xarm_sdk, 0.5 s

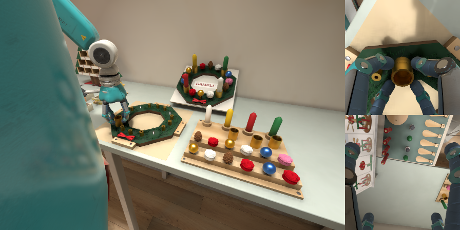R 520 -255 407, 0 0 -100, 0 100 0, 126, tips 0 -73 123, 72 0 123, 0 72 123, -72 0 123. L 207 552 36, -1 1 -100, -49 87 1, 34, tips 0 24 123, 24 0 123, 0 -24 123, -24 0 124. Base. Head 57 31. Camera 126 75 314, 47 72 -51, 83 -55 0
right.set_servo_cartesian([520.4, -255.3, 406.7, 180.0, 0.0, -180.0])
right.set_gripper_position(850)
right.move_thumb(0.0, -72.6, 123.2)
right.move_index(72.4, 0.0, 123.3)
right.move_middle(0.0, 72.4, 123.3)
right.move_ring(-72.4, 0.0, 123.3)
left.set_servo_cartesian([207.4, 551.9, 36.4, 179.3, 0.0, -150.9])
left.set_gripper_position(231)
left.move_thumb(0.0, 24.0, 123.3)
left.move_index(23.6, 0.0, 123.2)
left.move_middle(0.0, -23.7, 123.4)
left.move_ring(-24.2, 0.0, 123.6)
base.move(0.0, 0.0, 0.0)
head.move(56.6, 30.9)

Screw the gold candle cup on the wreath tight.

right.set_servo_cartesian([520.4, -255.3, 406.6, 180.0, 0.0, -180.0])
right.move_thumb(0.0, -72.5, 123.2)
right.move_index(72.3, 0.0, 123.3)
right.move_middle(0.0, 72.3, 123.3)
left.set_servo_cartesian([206.7, 552.5, 36.1, 179.2, -0.1, -158.9])
left.set_gripper_position(66)
left.move_thumb(0.0, 16.7, 123.3)
left.move_index(16.3, 0.0, 123.3)
left.move_middle(0.0, -15.5, 123.5)
left.move_ring(-15.9, 0.0, 123.7)
